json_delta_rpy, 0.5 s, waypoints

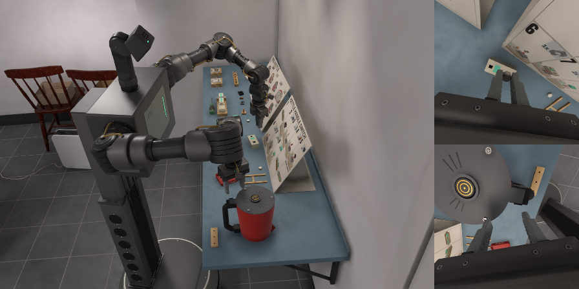R 420 -63 211, 0 0 -100, -81 -59 0, 56. L 459 503 122, 0 0 -100, 58 -82 0, 16. Base. Camera 623 -1080 1219, -19 77 -61, 98 19 -7

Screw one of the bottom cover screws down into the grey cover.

{"right": {"position": {"x": -4.2, "y": -32.4, "z": -3.5}, "rotation": {"roll": 0.2, "pitch": -0.4, "yaw": 46.0}}, "left": {"position": {"x": 0.0, "y": -0.2, "z": 0.2}, "grip": 0.08}}
